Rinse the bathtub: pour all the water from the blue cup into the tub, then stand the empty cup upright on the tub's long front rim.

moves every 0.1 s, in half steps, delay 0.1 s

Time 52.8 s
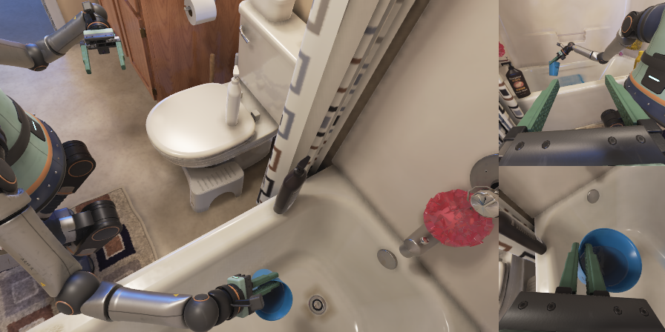C556 R539698295575551541516547413010e426686282 L416654425534508406406499466080e336689470

R503504501531508503500
R503502501531508503500
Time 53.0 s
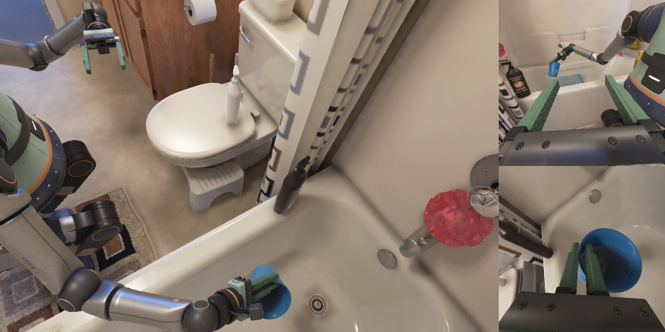C556 R540698295576547545513557419010e427687284 L416654425534508406406499466080e336689470

R502502499529508504500
R500500500529508504500
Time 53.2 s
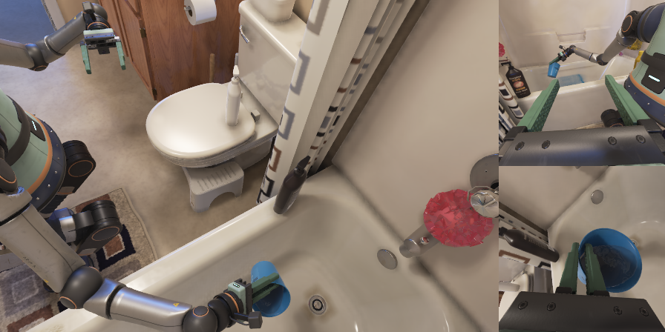C556 R540699295577543548509567426010e427688285 L416654425534508406406499466080e336689470

R500502500529508504500
R503502501528506502500
